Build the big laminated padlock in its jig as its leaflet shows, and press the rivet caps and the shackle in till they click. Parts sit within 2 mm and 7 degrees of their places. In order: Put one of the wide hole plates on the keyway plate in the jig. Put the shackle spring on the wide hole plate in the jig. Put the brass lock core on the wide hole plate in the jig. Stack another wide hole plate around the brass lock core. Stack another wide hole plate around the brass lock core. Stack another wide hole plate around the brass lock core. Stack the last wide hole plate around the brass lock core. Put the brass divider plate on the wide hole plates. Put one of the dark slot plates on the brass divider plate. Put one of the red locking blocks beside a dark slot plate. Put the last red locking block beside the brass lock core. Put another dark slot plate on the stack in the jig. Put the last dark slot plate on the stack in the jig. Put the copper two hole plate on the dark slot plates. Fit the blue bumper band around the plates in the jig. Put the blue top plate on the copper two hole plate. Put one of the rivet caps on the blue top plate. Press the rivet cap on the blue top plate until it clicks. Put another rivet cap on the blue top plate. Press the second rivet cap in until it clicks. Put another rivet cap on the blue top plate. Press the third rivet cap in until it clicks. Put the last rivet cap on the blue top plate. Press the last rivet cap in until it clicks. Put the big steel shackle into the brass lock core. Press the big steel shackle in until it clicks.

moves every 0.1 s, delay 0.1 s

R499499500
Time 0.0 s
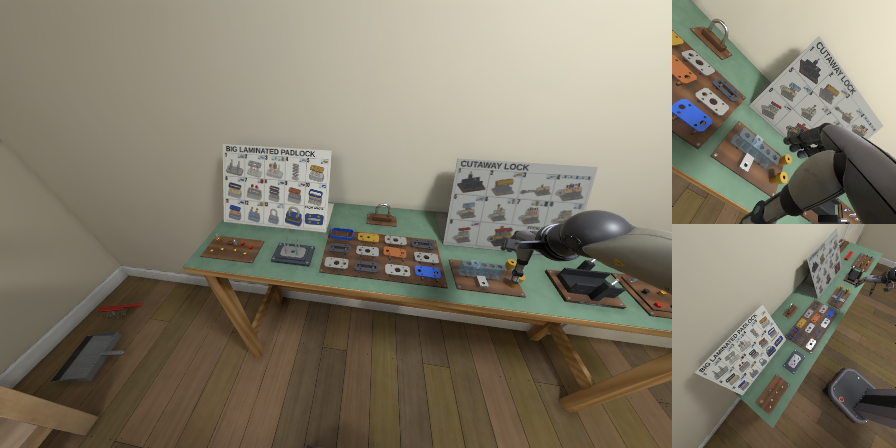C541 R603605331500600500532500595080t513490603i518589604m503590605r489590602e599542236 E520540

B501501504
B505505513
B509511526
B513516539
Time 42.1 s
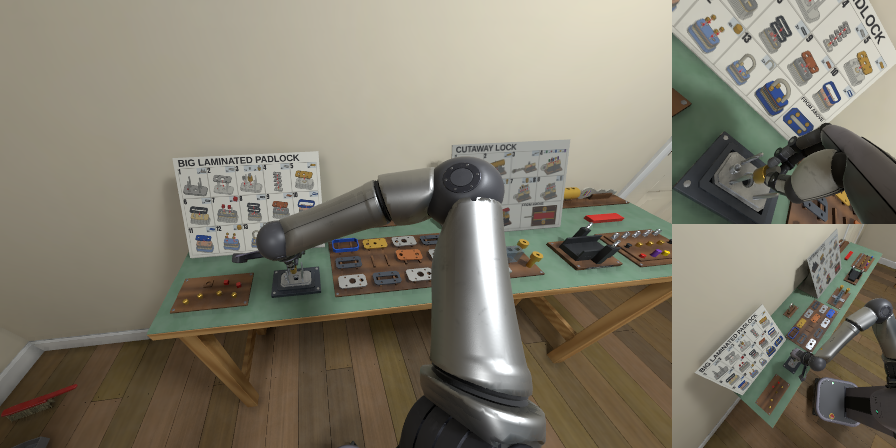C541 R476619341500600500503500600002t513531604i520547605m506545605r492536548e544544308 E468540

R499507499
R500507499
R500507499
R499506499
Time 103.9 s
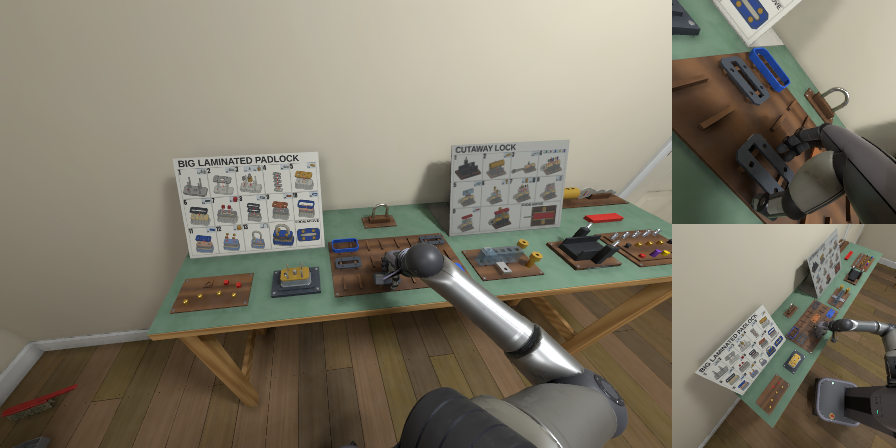C541 R541635344500600500487500599049t512508605i520570605m505570605r492534555e597610270 E468540

Rt500504500i500495500m500496500
Rt500505500m500495500
Ri500495500m500495500
Rt500501500i500499500m500499500
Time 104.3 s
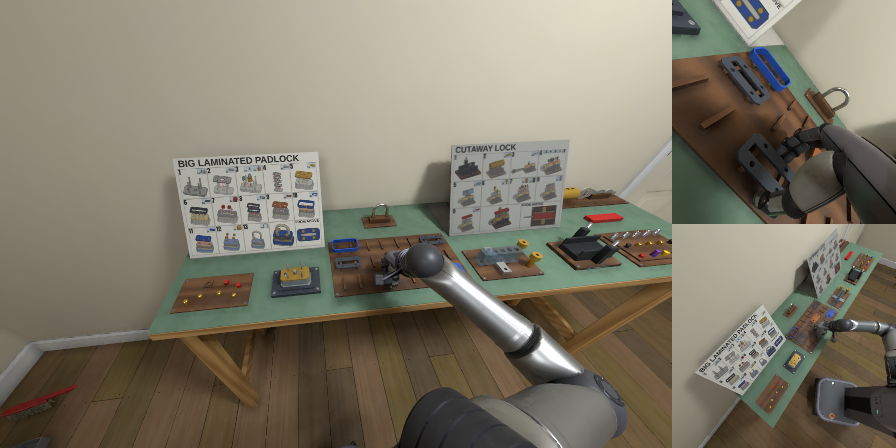C541 R541635344500600500487500599041t512512605i520566605m505566605r492534555e597610270 E468540

Rt501506499i499497499m500497499
Rt500502500i500499500m500499500
Rt501507499i500496500m500496499
Rt501514498i500493500m500493499r500500498
R499497500t502521495i499489498m500490497
R497487500t501521495m500490497r500500497
R492476500t502523495i499487498m500488497
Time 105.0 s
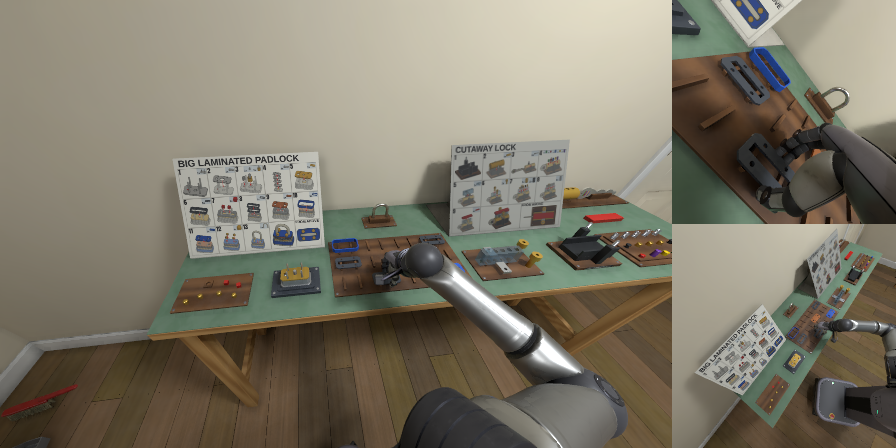C541 R541634344500600500487500599035t513516604i520563605m505563605r492534553e597610271 E468540

R475470499r500500498e497481528
R455470499t502522494r500500498
R440474499t502523494r500500498
R432478499
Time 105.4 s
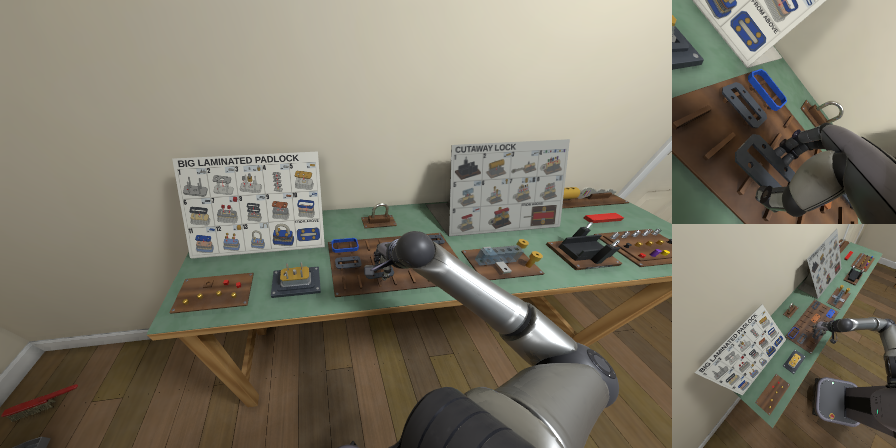C541 R530625344500600500486500599034t513516604i521562606m506563605r492534551e596600282 E468540

R430481498500501500500i498488497r500500498
R428482498e456398552
R427485497e443404544
R424488497r500501498
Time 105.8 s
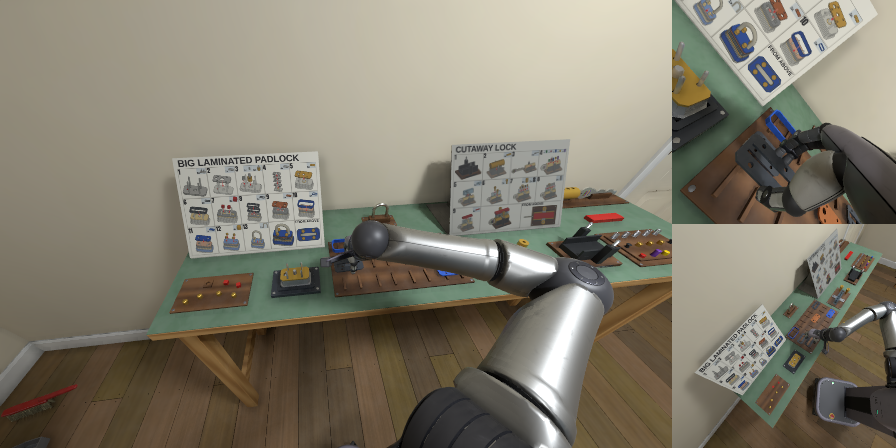C541 R509619344501600500488500599034t513515605i520562605m506563605r492534549e584569299 E468540

R424494497
R427499497
R437502496
R450503497r500501500
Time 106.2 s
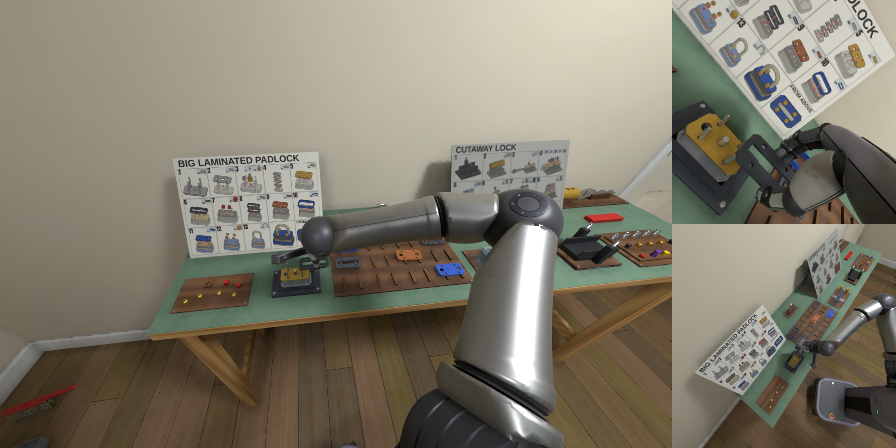C541 R487618343501600500488500599034t513515605i520562605m506563605r492535547e561552308 E468540

R468503497
R483501498
hold
hold
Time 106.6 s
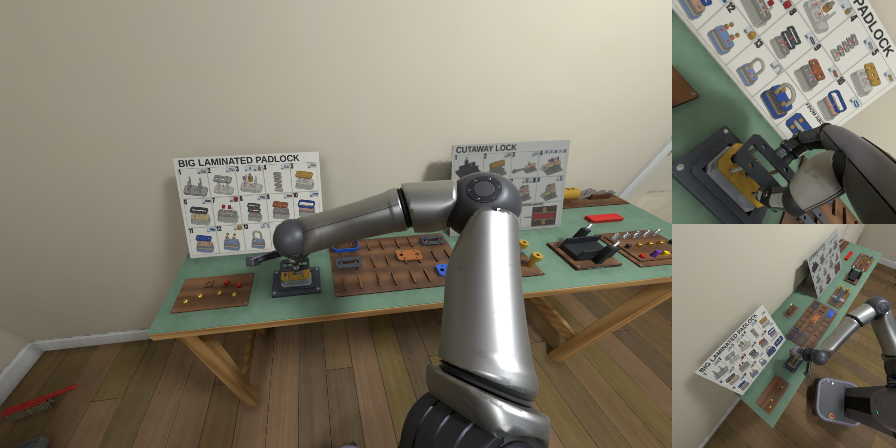C541 R479619342500600500487500599034t513515605i520562605m506563605r492535547e553549309 E468540

hold
hold
R500500499500500501500
R500501498500500503500
R500502498500500504500
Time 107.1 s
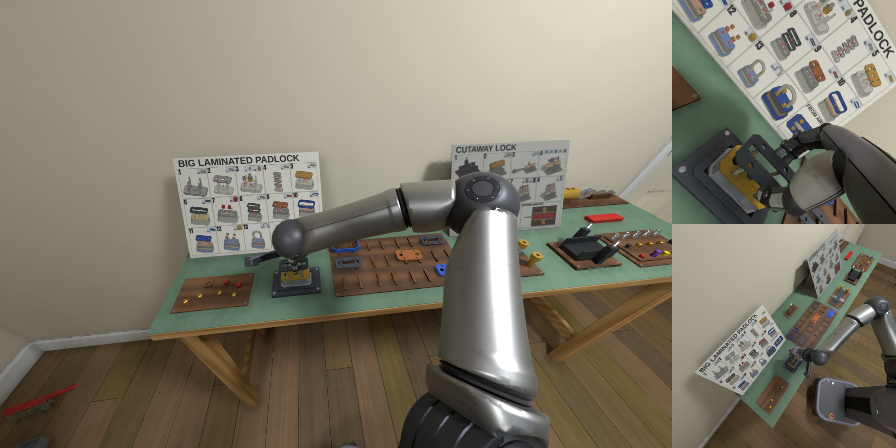C541 R478619342499600500487500599034t513515605i520562605m506563605r492535547e553550309 E468540

R500504499
R500505499
R500506499
R499506499
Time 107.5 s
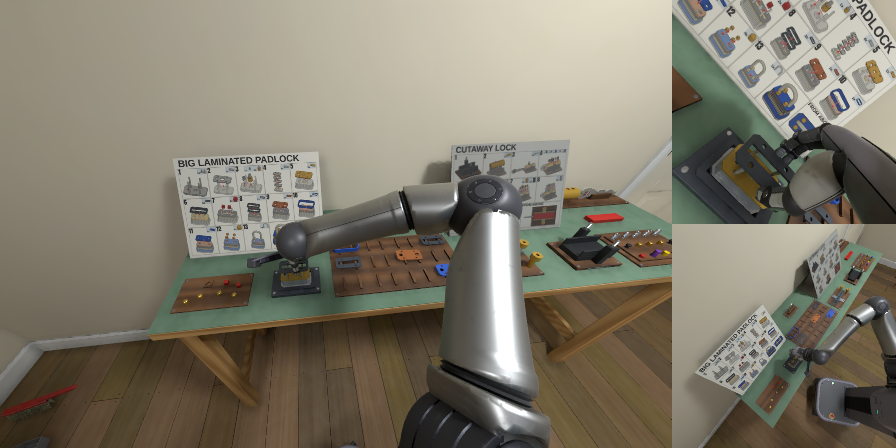C541 R478621342496600500487500599034t513515605i520562605m506563605r492535547e554551310 E468540

R499506499e500506503
R499507499
R500507499
R500507499
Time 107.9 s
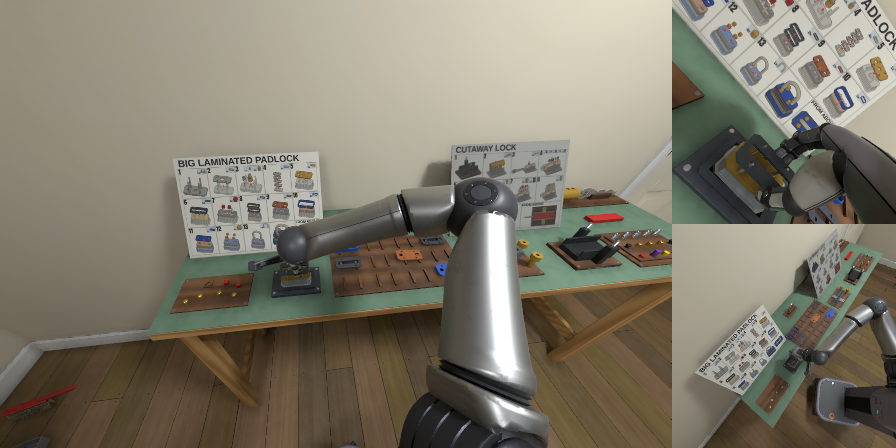C541 R478623342496600500487500599034t513515605i520562605m506563605r492535547e554552310 E468540

R500506499
R500506499
R499507499
R499507499
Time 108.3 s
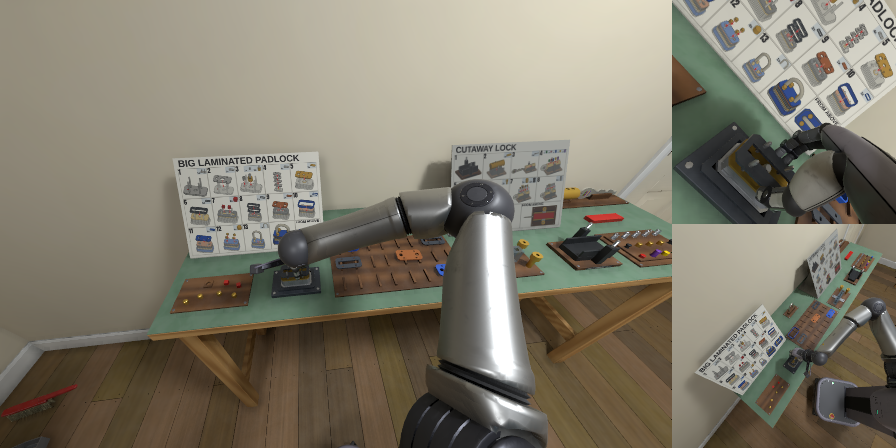C541 R479625342496600500487500599034t513515605i520562605m506563605r492535547e554553311 E468540

R499507499
R500505499
R500503499
hold
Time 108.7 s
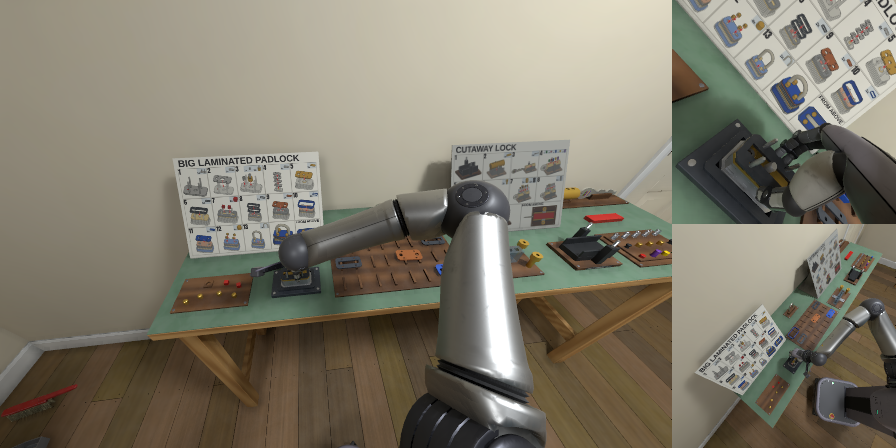C541 R478627342496600500487500599034t513515605i520562605m506563605r492535547e553554311 E468540

hold
Rt502518496i500491498m499492498
Rt501506499i500497499m500497499
Rt500499500i500501500m500501500
Rt500498500i499502500m500502500
Rt500497500i499503500m500503500
Rt500496500i500504500m500504500
Rt500495500i500505500m500505500r500499503
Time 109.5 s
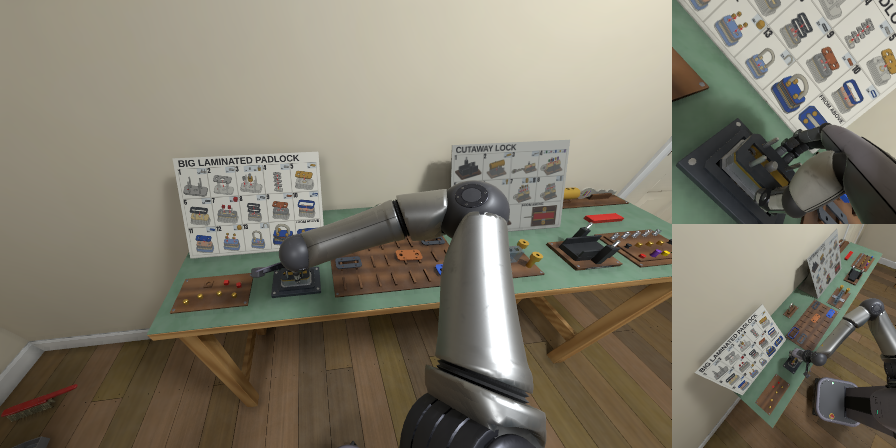C541 R479628342496600500487500599041t513512605i519566605m506566605r492535547e553554311 E468540

Rt500497500m500503500r500498505
Ri500502500r500498505
Rr500499505
hold
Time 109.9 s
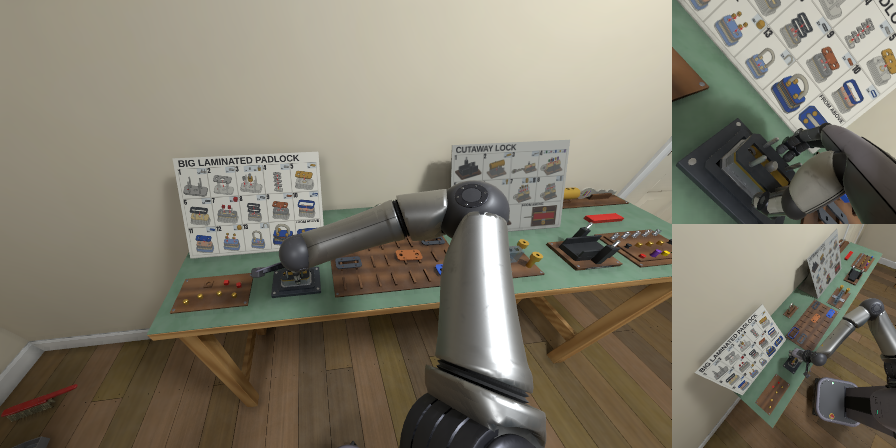C541 R479628342496600500487500599047t513509605i520569605m506569605r492533553e553554311 E468540

hold
R499498499
R499488499r500500501
R499477499
R500469499
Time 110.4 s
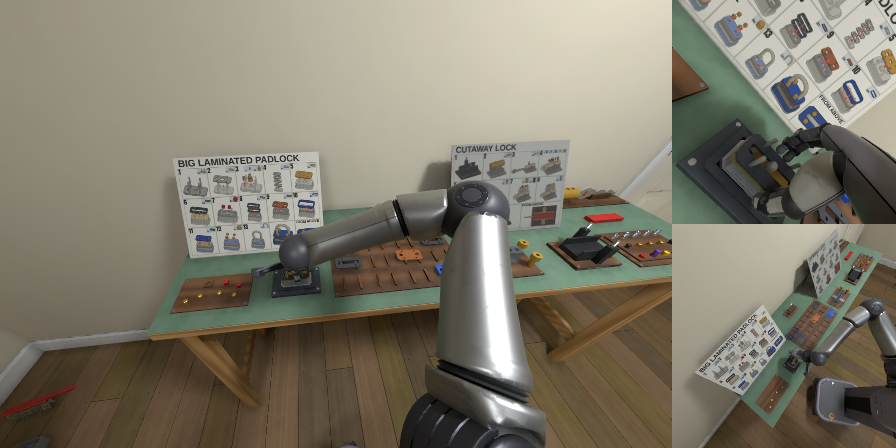C541 R478626342496600500487500599047t513509605i520569605m506569605r492533555e554553311 E468540

R500469499
R499477499
hold
hold
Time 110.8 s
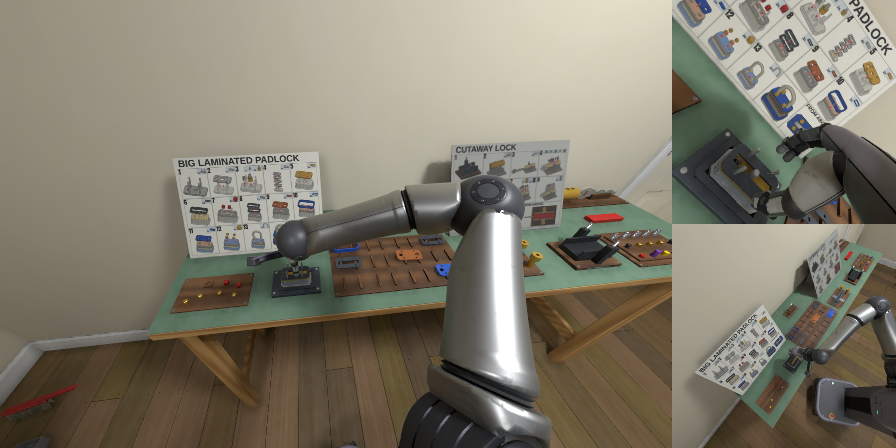C541 R478618342496600500487500599047t513509605i520569605m506569605r492533555e555550309 E468540

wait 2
R500499499
hold
Rt500498500i500503500m499496499
Rt500492501i498509501m499485491
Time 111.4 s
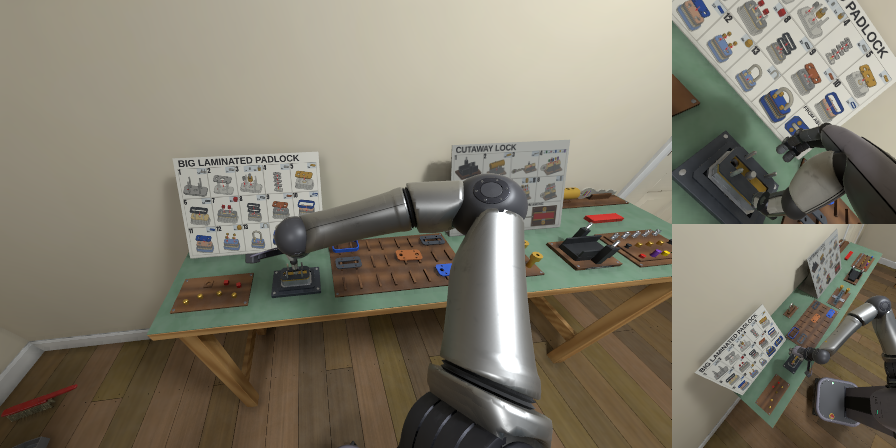C541 R478617342496600500487500599048t513509605i520569605m506569605r492533555e555550309 E468540

Rt500486500i495516500m499473477
Rt500483499i495515499m500472466
Ri495511498m501482467
Rm501493479
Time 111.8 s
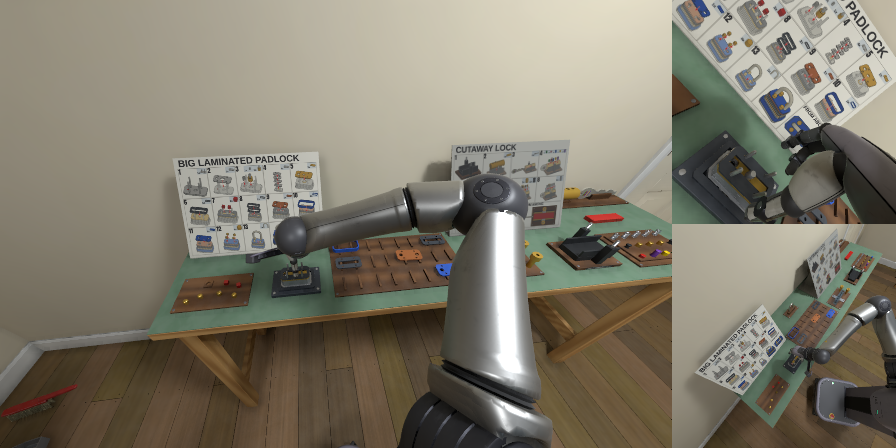C541 R479617342496600500487500599056t512494604i515586605m505540578r492533555e555550309 E468540

Rm500499491
Rm500500497
Rt500499500
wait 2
R488499498500499500500t500505501i499495501
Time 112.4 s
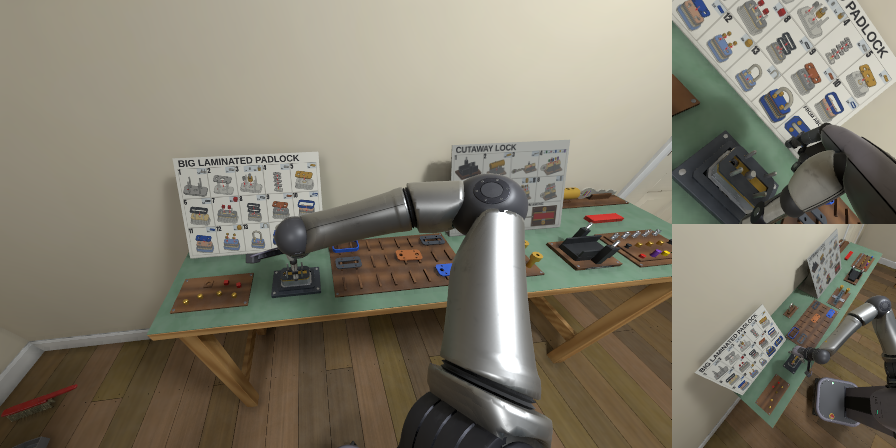C541 R479617342496600500487500599060t512489603i513588604m505536563r492533555e555550309 E468540

R475499497500497500500t500513501i499488501
R458502495500494499500t500513501i500488500e462497507
R445506494500491498500t500510500i500492499e451499508
R438512493501489498500t500508499i500492499e443503508
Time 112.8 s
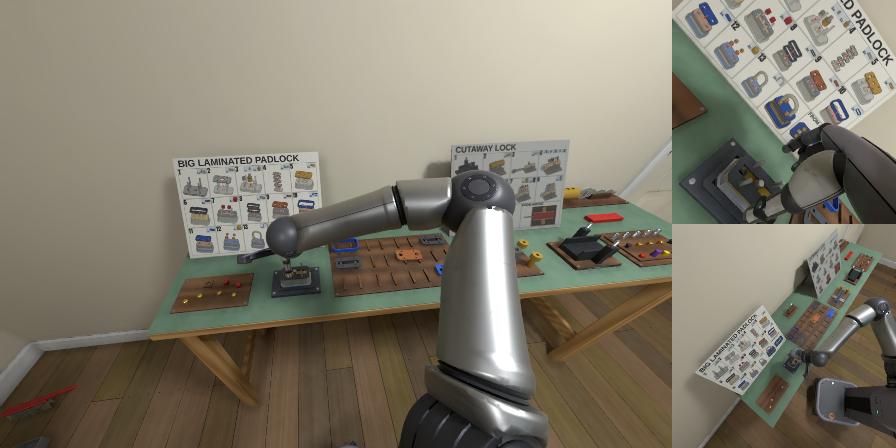C541 R471617341497600500484500599041t513501605i513575606m505536563r492533555e545549310 E468540

R435517492501488498500t500511500i500488500e440508507
R436521492501488499500t500512500i500487500
R439523492500489499500t500511500i500488500
R449521493500492500500t500509500i500490500
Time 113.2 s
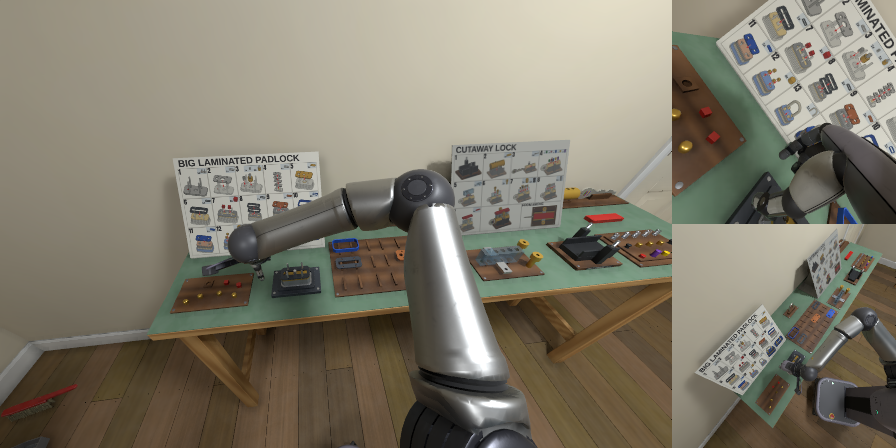C541 R451623339499600500471500596024t513512605i513563605m505536563r492533555e527552312 E468540

R460517494500495500500t500508500i500495500
R475511496t500503500i500499500
Rt500505499i501493499m500500499r500501499
Rt500502500i500498500r500501500
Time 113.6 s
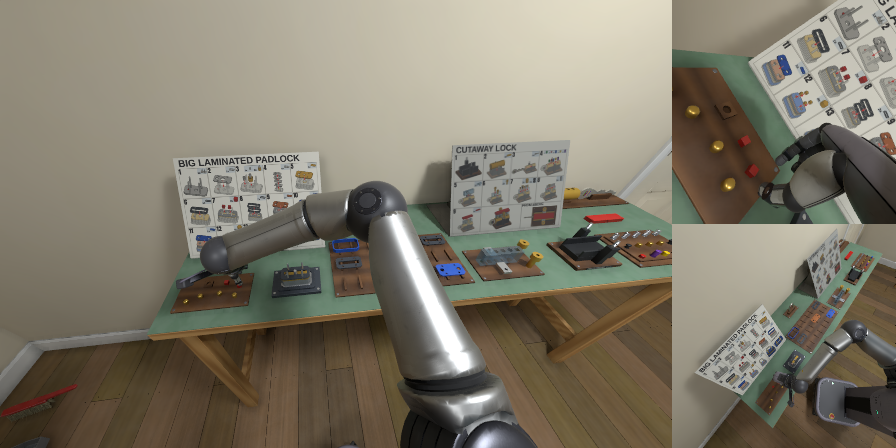C541 R439628337500600500466500594014t513520605i513557605m505536563r492533555e517555311 E468540

Rt500505499i500495499
R499499499t501514496i502489496m500500498r500500498
Rt500502500i500498500m500500501r500499500
Rt501507498i501493498m500500499r500500499
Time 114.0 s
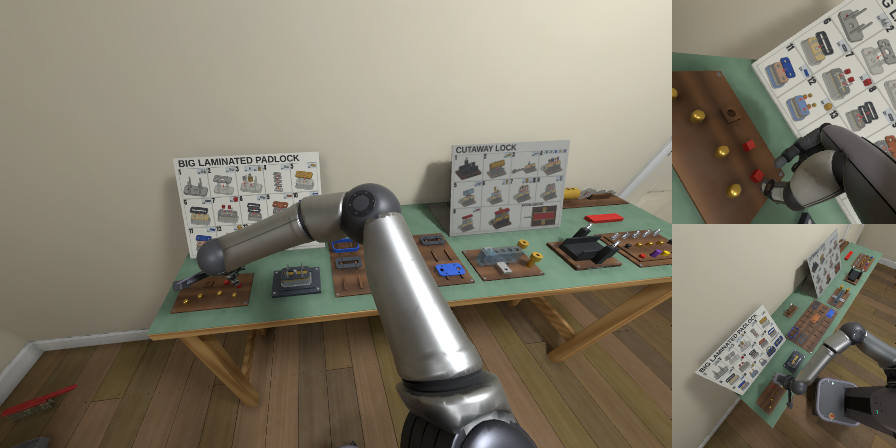C541 R438629337500600500466500594001t513529603i514548603m505536561r492534554e517555311 E468540

R500499499t499494502i498508502m500500501r500500502
Rr500500501
Ri499507502
Rm500500501
